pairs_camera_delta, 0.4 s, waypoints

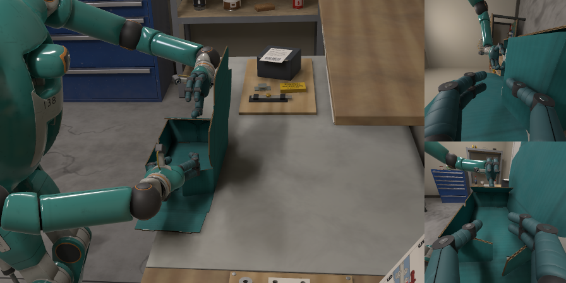R -78 46 1408, 26 -32 91, 96 -2 -28, 44, tips 0 -31 146, 12 30 146, -12 30 147. L -48 -96 1543, -15 61 -78, 8 79 61, 33, tips 0 28 146, 12 -23 147, -12 -23 146. Base. Camera 1602, -6 -87 -49

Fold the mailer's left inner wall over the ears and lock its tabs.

R: position x=-1 y=+10 z=+6 rotation rx=+0.4 ry=-0.5 rz=+0.5 grip=+5 thumb thumb_x=+0 thumb_y=-5 thumb_z=+0 index index_x=+0 index_y=+0 index_z=+0 middle middle_x=+0 middle_y=+1 middle_z=+0 | L: position x=+9 y=-7 z=+37 rotation rx=+4.7 ry=+0.5 rz=-1.5 grip=-1 thumb thumb_x=+0 thumb_y=-1 thumb_z=+1 index index_x=+0 index_y=+0 index_z=+0 middle middle_x=+0 middle_y=+0 middle_z=+0 | base forward=+0 left=+0 turn_left=+0.0
